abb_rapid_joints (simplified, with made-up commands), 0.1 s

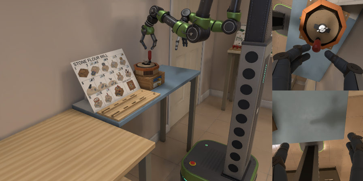R joints 2 -4 111 42 -104 100, 433 -161 1041, -1 0 -100, 0 -100 0, 126, tips 0 -75 145, 12 74 147, -12 74 147. L joints -14 5 108 -17 -81 -153, 528 133 1080, -5 -2 -100, 97 25 -6, 31, tips 0 24 145, 12 -24 147, -12 -24 147. Torso joints 834. Base. Camera -341 1395 1387, 57 -73 -38, -79 -61 -3
T_ROB_R: MoveAbsJ [1.8,-3.6,111.0,41.5,-104.4,100.3], v10, fine, tool0;
T_ROB_R: g_MoveTo 126.1;
T_ROB_R: Set_thumb [0.0,-75.4,145.1];
T_ROB_R: Set_index [11.5,74.3,146.7];
T_ROB_R: Set_middle [-11.5,73.9,146.6];
T_ROB_L: MoveAbsJ [-14.4,5.5,108.0,-16.8,-80.5,-152.7], v10, fine, tool0;
T_ROB_L: g_MoveTo 31.2;
T_ROB_L: Set_thumb [0.0,24.4,145.2];
T_ROB_L: Set_index [11.5,-23.9,146.9];
T_ROB_L: Set_middle [-11.5,-23.9,146.8];
Set_torso [833.8];
Set_base [0.0,0.0,0.0];

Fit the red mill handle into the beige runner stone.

T_ROB_R: Set_thumb [0.0,-75.3,145.2];
T_ROB_R: Set_index [11.5,73.8,146.2];
T_ROB_R: Set_middle [-11.5,73.3,146.6];
T_ROB_L: MoveAbsJ [-14.4,6.3,109.7,-16.6,-83.2,-153.5], v150, fine, tool0;
T_ROB_L: g_MoveTo 31.6;
T_ROB_L: Set_thumb [0.0,24.7,145.2];
T_ROB_L: Set_index [11.5,-24.7,146.8];
T_ROB_L: Set_middle [-11.5,-23.7,146.8];
Set_base [0.0,-0.2,0.0];
